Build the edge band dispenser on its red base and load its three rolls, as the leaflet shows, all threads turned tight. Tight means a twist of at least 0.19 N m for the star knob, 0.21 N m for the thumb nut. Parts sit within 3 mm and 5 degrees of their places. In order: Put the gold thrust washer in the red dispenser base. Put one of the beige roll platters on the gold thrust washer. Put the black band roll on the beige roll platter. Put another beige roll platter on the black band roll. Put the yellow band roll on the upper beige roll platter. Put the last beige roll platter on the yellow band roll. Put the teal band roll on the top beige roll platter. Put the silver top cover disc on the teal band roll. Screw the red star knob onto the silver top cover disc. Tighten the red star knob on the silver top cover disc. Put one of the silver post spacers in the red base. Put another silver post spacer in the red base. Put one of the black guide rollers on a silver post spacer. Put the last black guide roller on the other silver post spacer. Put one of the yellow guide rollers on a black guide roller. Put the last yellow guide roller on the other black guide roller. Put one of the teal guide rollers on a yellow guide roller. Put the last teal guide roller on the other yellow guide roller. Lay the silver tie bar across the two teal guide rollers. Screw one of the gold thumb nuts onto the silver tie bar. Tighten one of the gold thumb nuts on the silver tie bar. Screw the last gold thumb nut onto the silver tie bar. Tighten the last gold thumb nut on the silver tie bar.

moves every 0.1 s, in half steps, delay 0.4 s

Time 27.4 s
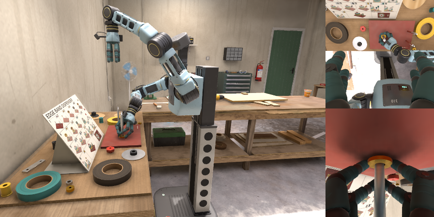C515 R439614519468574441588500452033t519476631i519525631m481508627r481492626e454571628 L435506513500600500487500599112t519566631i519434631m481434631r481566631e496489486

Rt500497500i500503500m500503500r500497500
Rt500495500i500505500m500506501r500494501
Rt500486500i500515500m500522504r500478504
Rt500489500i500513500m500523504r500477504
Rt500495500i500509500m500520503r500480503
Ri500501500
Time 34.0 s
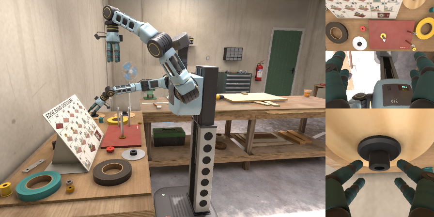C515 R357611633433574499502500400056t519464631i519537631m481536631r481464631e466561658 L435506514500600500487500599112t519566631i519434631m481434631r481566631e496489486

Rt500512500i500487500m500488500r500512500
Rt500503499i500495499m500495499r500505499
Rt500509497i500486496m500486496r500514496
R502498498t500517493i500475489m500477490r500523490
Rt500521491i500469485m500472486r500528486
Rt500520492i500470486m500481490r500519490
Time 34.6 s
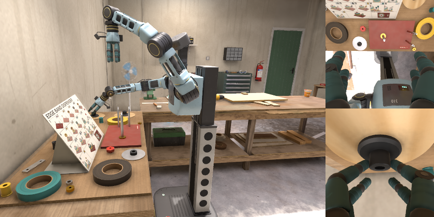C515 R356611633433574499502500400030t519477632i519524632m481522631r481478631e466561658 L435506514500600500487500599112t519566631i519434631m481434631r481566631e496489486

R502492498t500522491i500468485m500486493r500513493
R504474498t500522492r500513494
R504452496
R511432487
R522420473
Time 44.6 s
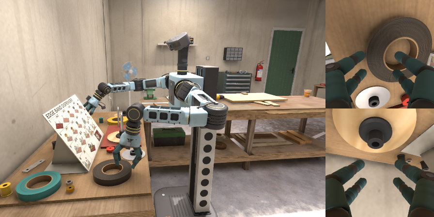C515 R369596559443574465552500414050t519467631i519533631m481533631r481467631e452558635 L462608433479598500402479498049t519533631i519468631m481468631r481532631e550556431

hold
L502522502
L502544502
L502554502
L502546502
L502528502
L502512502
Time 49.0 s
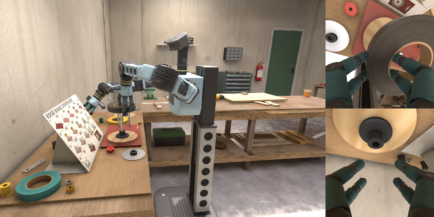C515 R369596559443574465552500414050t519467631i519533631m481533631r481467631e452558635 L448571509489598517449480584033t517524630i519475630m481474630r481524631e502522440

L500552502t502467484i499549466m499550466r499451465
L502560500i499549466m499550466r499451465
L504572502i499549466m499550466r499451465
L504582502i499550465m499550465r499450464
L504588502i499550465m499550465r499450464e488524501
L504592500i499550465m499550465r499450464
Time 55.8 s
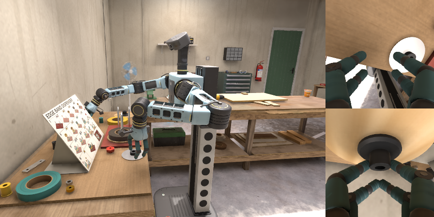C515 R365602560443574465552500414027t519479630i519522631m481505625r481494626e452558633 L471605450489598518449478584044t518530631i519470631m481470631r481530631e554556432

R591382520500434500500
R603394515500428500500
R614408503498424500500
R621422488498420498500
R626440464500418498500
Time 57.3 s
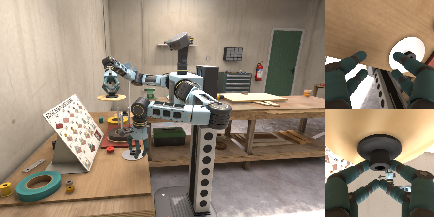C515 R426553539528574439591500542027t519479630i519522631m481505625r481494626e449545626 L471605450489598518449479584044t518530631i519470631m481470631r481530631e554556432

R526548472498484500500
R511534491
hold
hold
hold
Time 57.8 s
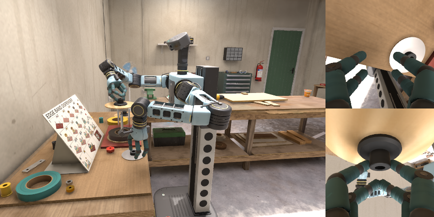C515 R442561520548574453570500571027t519479630i519522631m481505625r481494626e448548609 L471605450489598518449478583044t518530631i519470631m481470631r481530631e554556432

hold
R500516504
R500536504
R500554504
R502562502
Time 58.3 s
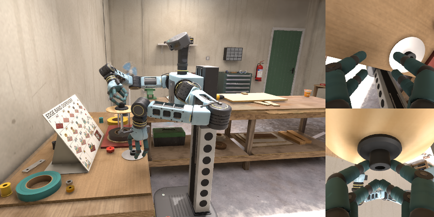C515 R442564519548574453569500572027t519479630i519522631m481505625r481494626e448549609 L471605450489598518449478584044t518530631i519470631m481470631r481530631e554556432

R502574504
R502586504
R502592502
R504592502
R504578502
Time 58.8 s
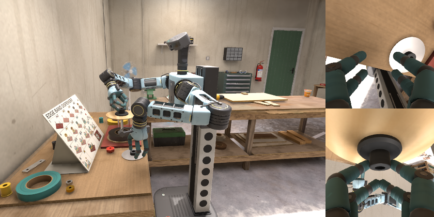C515 R442576519548574453569500572027t519479630i519522631m481505625r481494626e449555611 L471605450489598518449478584044t518530631i519470631m481470631r481530631e554556432

R504560502
R504536502
hold
hold
Rt500520493i500467484
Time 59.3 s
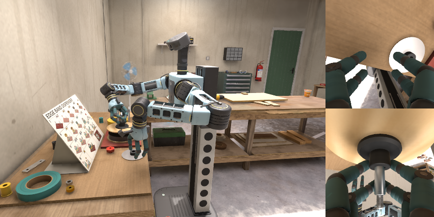C515 R442594519549574453569500572027t519479630i519522630m481505625r481494626e450564612 L471605450489598518449479584044t518530631i519470631m481470631r481530631e554556432

hold
Rt500515496i500474490m500490495r500511495
Rt500506498i500491497m500497498r500504498
Rt500499500i500501500m500501500r500499500
Rt500497500i500504500m500503500r500497500
Rt500496500i500505500m500504500r500495500
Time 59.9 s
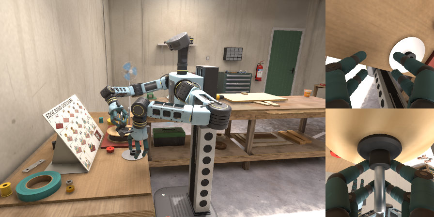C515 R442597519548574453569500572027t519479630i519522630m481505625r481494626e451564613 L471605450489598518449479584044t518530631i519470631m481470631r481530631e554556432

Rt500488500i500512500m500520504r500481503
Ri500508500m500522504r500479504
Rt500495501m500519504r500482504
Rm500512502r500489502
Rr500494501
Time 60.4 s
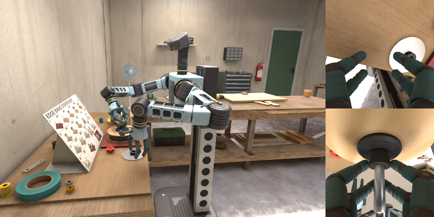C515 R442596519548574453569500572036t519474630i519526631m481509626r481490626e451564613 L471605450489598518449478583044t518530631i519470631m481470631r481530631e554556432

hold
hold
hold
Rm500501500r500499500
R500496504
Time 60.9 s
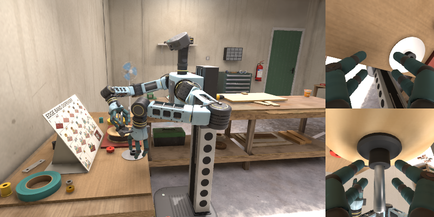C515 R442596519548574453569500572050t519467631i519533631m481532631r481468631e451564613 L471605450489598518449478584044t518530631i519470631m481470631r481530631e554556432

R495482510
R483462519
R468432534504500502500
R457410547506502506500
R448398561513502509500
R445398576519504513500
R446412588523504515500
R448436598527506514500
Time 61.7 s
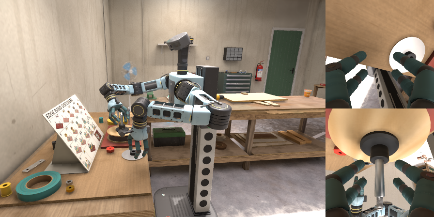C515 R438589523548575454569500572050t519467631i519533631m481533631r481467631e449559614 L471605450489598518449478584044t518530631i519470631m481470631r481530631e554556432

R451466609529506514500
R452494621531506514500
R452518627533508516500e510472557
R452538629535508516500e512474557
R454558623537510516500
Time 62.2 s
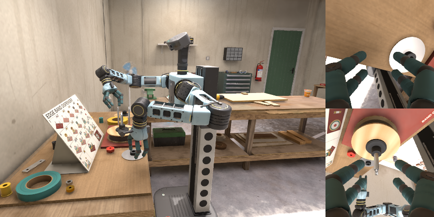C515 R426570541538585465572496569050t519467631i519533631m481533631r481467631e448545620 L471605450489598518449478583044t518530631i519470631m481470631r481530631e554556432

R455576613537510514500
R457592603537510514500
R458602595535508512500
R461608585531508510500
R468610570527508508500
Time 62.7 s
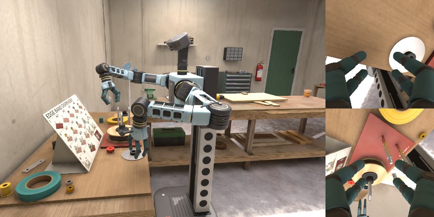C515 R415577568527595486578488562050t519467631i519533631m481533631r481467631e451542632 L471605450489598518449478583044t518530631i519470631m481470631r481530631e554556432

R479596549520506507500
R490576529512504505500
R497546514
R500522506
hold
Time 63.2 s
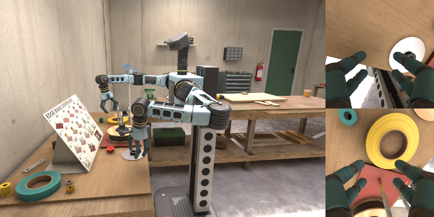C515 R406600587520598507583480552050t519467631i519533631m481533631r481467631e451548635 L471605450489598518449478584044t518530631i519470631m481470631r481530631e554556432

hold
hold
R500524502
R498546502
R498556504
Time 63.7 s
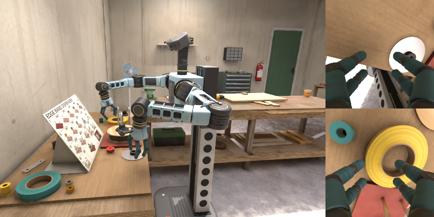C515 R405608590518598510584479550050t519467631i519533631m481533631r481467631e452550636 L471605450489598518449478584044t518530631i519470631m481470631r481530631e554556432

R500548502
R502530502
R502514502500500502500
hold
hold
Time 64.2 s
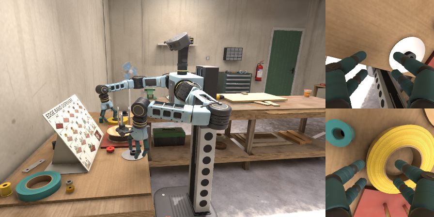C515 R404615590519598510584479551050t519467631i519533631m481533631r481467631e452554634 L471605450489598518449479584044t518530631i519470631m481470631r481530631e554556432

hold
Rt500512499i500489500m500488500r500512500
R500498504
Rt500512500i500489500m500488500r500512500
Rt500499500i500496500m500501500r500501500
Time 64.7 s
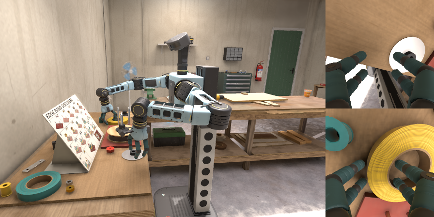C515 R404618590518598511584479551050t519467631i519533631m481533631r481467631e452554634 L471605450489598518449478584044t518530631i519470631m481470631r481530631e554556432

R500500502t500513496i500480494m500479493r500520493
Rt500527487i500460479m500459478r500539478
Rt500534482i500453469m500452468r500547468
R502494502t500527487i500460477m500458476r500540477
R502476502t499524489i500462479m500460478r500537480
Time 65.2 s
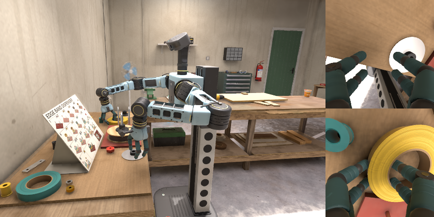C515 R404618590518598510584479550032t519476631i519525631m481525631r481476631e452554634 L471605450489598518449478584044t518530631i519470631m481470631r481530631e554556432

R502452502500502500500
R500416504500512500500t499528487i500458475m500456474r500541476
R498384504500522498500t500531484i500454469m500452468r500545470
R498362502502534498500t500534481i500451464m500449463r500548465
R498354498502542498500
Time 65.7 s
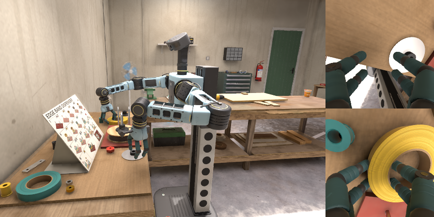C515 R404615590517598510584480550029t519478630i519523631m481524631r481478630e452553635 L471605450489598518449479584044t518530631i519470631m481470631r481530631e554556432

R503350492502548498500e501418484
R509354485500552498500t499533482e505406482
R516368475500552498500e509408477
R524390462500548498500e508432475
R535422448500544498500e504454476
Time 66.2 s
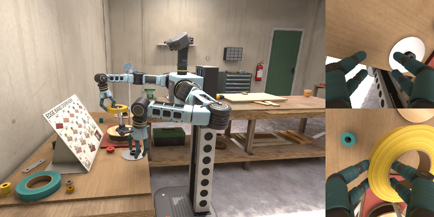C515 R403587590519598505594480527028t519479629i519523631m481524631r481478630e452541635 L471605450489598518449479584044t518530631i519470631m481470631r481530631e554556432

R544450433500542498500e503472480
R557478414500546498500e499484478
R565494396500552498500e496490474
R570502381500556498500e496490464
R570502373500556498500
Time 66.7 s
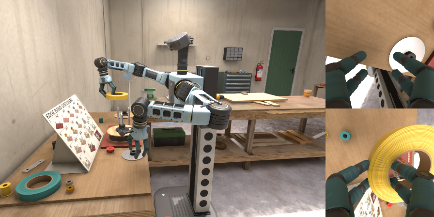C515 R408565580520598498598480492028t519479630i519523631m481524631r481478630e453527632 L471605450489598518449479584044t518530631i519470631m481470631r481530631e554556432

R564506370498554498500
R558512370498550498500
R550516377498544498500
R543518389498536498500
R531518418496524498500
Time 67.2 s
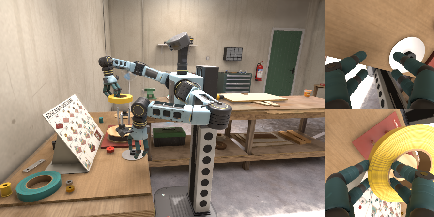C515 R422565554517598491586481453028t519479630i519523631m481524631r481478630e452524623 L471605450489598518449479584044t518530631i519470631m481470631r481530631e554556432

R521518449496514498500
R511512477
R506504494
hold
hold
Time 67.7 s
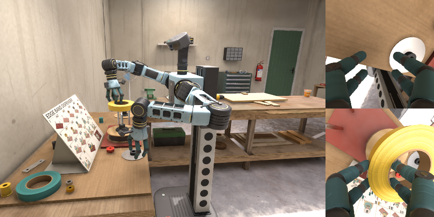C515 R430570532515598487571480433028t519479630i519523631m481524631r481478630e452523609 L471605450489598518449478583044t518530631i519470631m481470631r481530631e554556432

hold
R500514502
R500532502
R500550502498502498500
R500558504
R500570504
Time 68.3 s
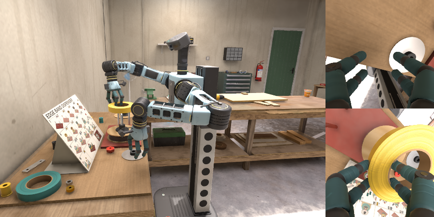C515 R430571530515598486571480432028t519479630i519523631m481524631r481478630e452524609 L471605450489598518449478584044t518530631i519470631m481470631r481530631e554556432

R502580504
R502586504
R502586504
R502572504
R504554502t499533483i500451463m500450462r500547466
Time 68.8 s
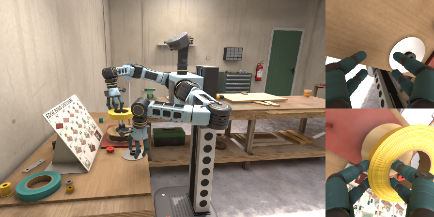C515 R430584530515598486570479432028t519479630i519523631m481524631r481478630e450530610 L471605450489598518449478584044t518530631i519470631m481470631r481530631e554556432

R502530502
hold
R502500502
hold
hold
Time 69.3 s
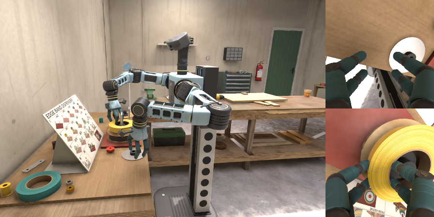C515 R430601530515598486570479432028t519479630i519523631m481524631r481478630e449537609 L471605450489598518449478584044t518530631i519470631m481470631r481530631e554556432

R502498504500500500500t500518493i500471486m500469486r500528487
Rt500501500i500501500m500500501r500500499
Rt500498500i500502500m500502500r500498500
Rt500496500i500504500m500504500r500496500
Rt500492500i500507500m500507499r500492500
Rt500491501i500508500m500508500r500490501
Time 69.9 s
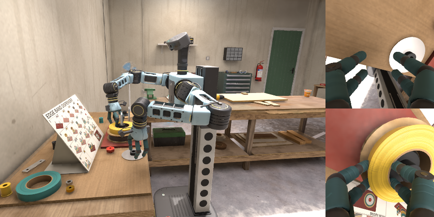C515 R430602530515598486570480432029t519478630i519523631m481524631r481478630e449537609 L471605450489598518449478583044t518530631i519470631m481470631r481530631e554556432

Rt500494501i500506500m500505500r500493501
Ri500503500m500502500r500497501
hold
hold
hold
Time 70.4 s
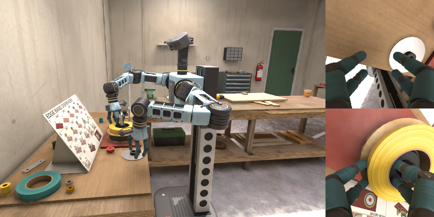C515 R430602530515598486570479432047t519468631i519532631m481533631r481469631e449537609 L471605450489598518449478584044t518530631i519470631m481470631r481530631e554556432

hold
R502488502
R502468502
R500454504
R497454508
R485454523
R471448544
R456440569500498500500
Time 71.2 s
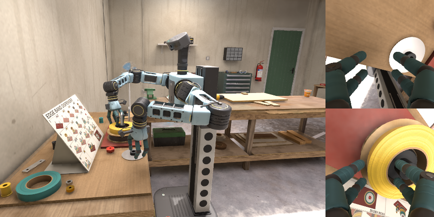C515 R430598530515598486570479432050t519467631i519533631m481533631r481467631e449536610 L471605450489598518449478584044t518530631i519470631m481470631r481530631e554556432

R446432590500494502500
R441430606502488504500
R439434616504480506500
R444448626509474507500
R451466633509470509500
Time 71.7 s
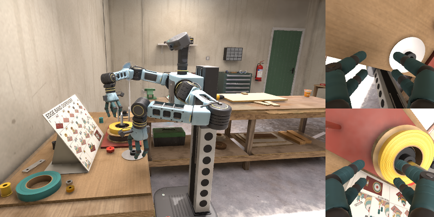C515 R423586541515598486571479433050t519467631i519533631m481533631r481467631e450531617 L471605450489598518449478583044t518530631i519470631m481470631r481530631e554556432

R463490641509468511500
R475514644509468511500e528502588
R489534645509468511500
R501546642507468512500
R511556640507468512500
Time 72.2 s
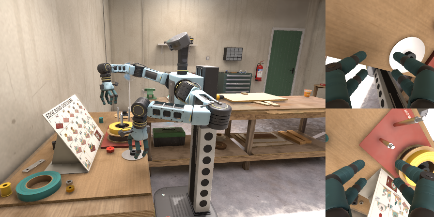C515 R411576568511599492584487447050t519467631i519533631m481533631r481467631e453528632 L471605450489598518449478583044t518530631i519470631m481470631r481530631e554556432

R519560637505470510500
R525562637505476508500
R529560634504482506500
R531560634502490504500
R533562632
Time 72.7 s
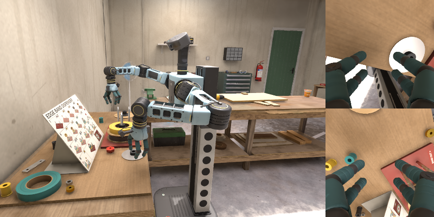C515 R410586600503600498595497468050t519467631i519533631m481533631r481467631e463533655 L471605450489598518449478583044t518530631i519470631m481470631r481530631e554556432

R530556622
R529550606502500500500
R521540579
R515534547
R507524522
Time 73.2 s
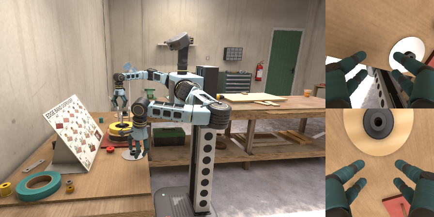C515 R417599629500600499597500476050t519467631i519533631m481533631r481467631e480541672 L471605450489598518449478583044t518530631i519470631m481470631r481530631e554556432

hold
hold
hold
hold
R500518502
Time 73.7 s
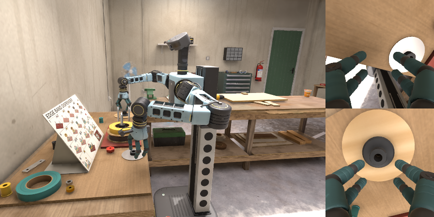C515 R419606640500600500597500476050t519467631i519533631m481533631r481467631e487544676 L471605450489598518449479584044t518530631i519470631m481470631r481530631e553556432

R500536502
R500542502
R500536500
R502522500
hold
hold
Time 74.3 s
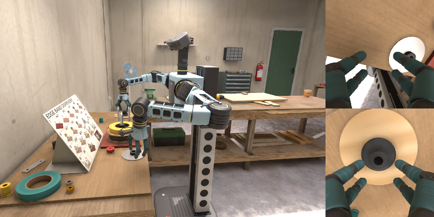C515 R419611640500600500597500476050t519467631i519533631m481533631r481467631e486545675 L471605450489598518449479584044t518530631i519470631m481470631r481530631e553556432

hold
R500500500t500506500i500494500m500494500r500506500e498494496
R498500500t500512500i500488500m500488500r500512500e496492496
R498498500t500512500i500488500m500488500r500513500
Rt500504500r500505500
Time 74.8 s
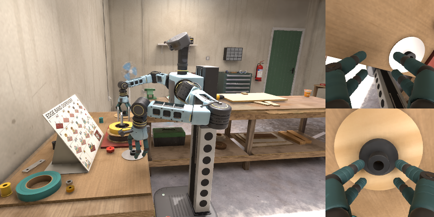C515 R419614640500600500597500476050t519467631i519533631m481533631r481467631e486545675 L471605450489598518449479584044t518530631i519470631m481470631r481530631e554556432

Rt500504499i500493498m500493498r500508498
Rt500511496i500481493m500483494r500517493
Rt500520492i500471487m500474488r500528487
R500496500t500520492i500471487m500477489r500524488
R502476500t500523491i500468485m500484491r500517491
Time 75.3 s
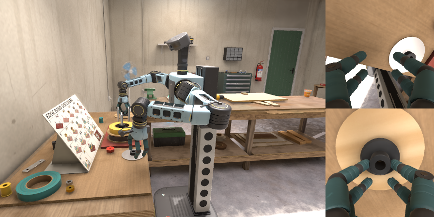C515 R419614640500600500597500476031t519477631i519524631m481521631r481479631e485544675 L471605450489598518449479584044t518530631i519470631m481470631r481530631e553556432

R502450500m500486493r500514493
R499416492
R499388480
R505376456
R512378433
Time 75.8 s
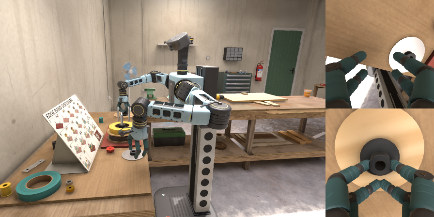C515 R419611640500600500597500476027t519479630i519522631m481506625r481495625e486544675 L471605450489598518449479584044t518530631i519470631m481470631r481530631e554556432

R520390409
R527404390e458454467
R532418376
R534430368
R535438363
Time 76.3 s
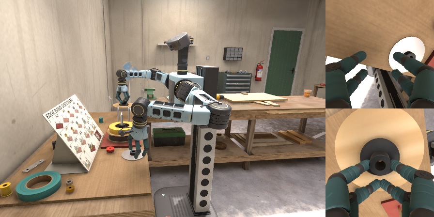C515 R420586629499600500597501476027t519479630i519522631m481506626r481495626e482538673 L471605450489598518449479584044t518530631i519470631m481470631r481530631e553556432

R535442361
R535444359
R533448358
R533454356e449450399
R531462354e455452391
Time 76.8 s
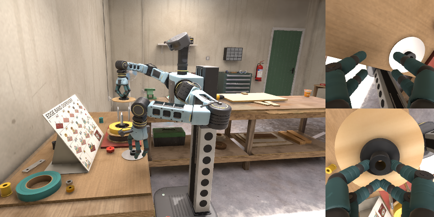C515 R426570601500600501597501476027t519479630i519523631m481506626r481495626e471528662 L471605450489598518449479584044t518530631i519470631m481470631r481530631e553556432

R528472352
R528482350
R526494350
R524504350
R524514350
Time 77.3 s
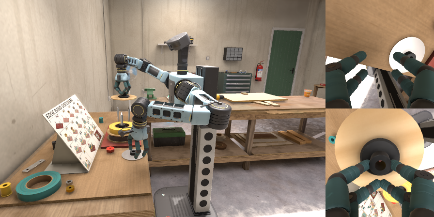C515 R432561569500600501597500476027t519479630i519523631m481506626r481495626e459518639 L471605450489598518449479584044t518530631i519470631m481470631r481530631e554556432

R522520352
R521524360
R520524376
R516522409
R510520443t499521492
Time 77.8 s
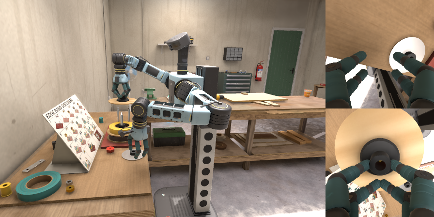C515 R437562536500600501597500476027t519479630i519523631m481506626r481495626e455516609 L471605450489598518449479584044t518530631i519470631m481470631r481530631e554556432

R506514474
R503506490
hold
hold
hold
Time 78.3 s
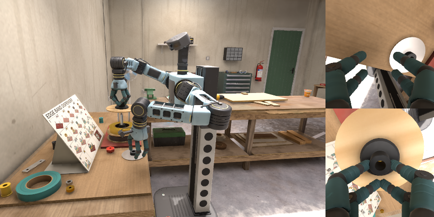C515 R439566517500600500597500476027t518479630i519522631m481506626r481495626e458519591 L471605450489598518449479584044t518530631i519470631m481470631r481530631e554556432

R500516504
R498536506
R498552506
R500560506
R502570504
R502578504t501521492i499467484
